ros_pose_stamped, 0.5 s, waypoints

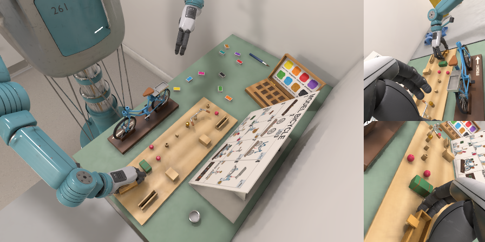R 547 -215 18, 1 0 -100, 28 96 0, 56, tips 15 7 124, 24 78 125, 7 78 125. L 373 220 232, -4 -23 -97, -62 77 -16, 45, tips 15 -17 125, 24 -76 125, 6 -77 125. Base. Camera 797 -277 735, -34 43 -84, 74 67 5
right_pose: {position: {x: 0.5465, y: -0.2149, z: 0.0182}, orientation: {x: 0.142, y: 0.990, z: 0.000, w: 0.003}}
right_gripper: {position: 0.0563}
right_thumb: {thumb_x: 0.0149, thumb_y: 0.0067, thumb_z: 0.1244}
right_index: {index_x: 0.0240, index_y: 0.0779, index_z: 0.1252}
right_middle: {middle_x: 0.0065, middle_y: 0.0780, middle_z: 0.1248}
left_pose: {position: {x: 0.3726, y: 0.2195, z: 0.2322}, orientation: {x: 0.323, y: -0.939, z: 0.103, w: 0.059}}
left_gripper: {position: 0.0448}
left_thumb: {thumb_x: 0.0148, thumb_y: -0.0167, thumb_z: 0.1245}
left_index: {index_x: 0.0236, index_y: -0.0764, index_z: 0.1252}
left_middle: {middle_x: 0.0061, middle_y: -0.0766, middle_z: 0.1251}
base: {forward: 0.0000, left: 0.0000, turn_left: 0.000}

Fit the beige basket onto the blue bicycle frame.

right_pose: {position: {x: 0.5304, y: -0.2025, z: 0.0589}, orientation: {x: 0.208, y: 0.978, z: -0.002, w: -0.002}}
right_gripper: {position: 0.0418}
right_thumb: {thumb_x: 0.0160, thumb_y: 0.0305, thumb_z: 0.1222}
right_index: {index_x: 0.0228, index_y: 0.0653, index_z: 0.1232}
right_middle: {middle_x: 0.0061, middle_y: 0.0654, middle_z: 0.1217}
left_gripper: {position: 0.0449}
left_thumb: {thumb_x: 0.0149, thumb_y: -0.0166, thumb_z: 0.1241}
left_index: {index_x: 0.0236, index_y: -0.0762, index_z: 0.1252}
left_middle: {middle_x: 0.0061, middle_y: -0.0767, middle_z: 0.1250}
base: {forward: -0.0002, left: 0.0000, turn_left: 0.000}
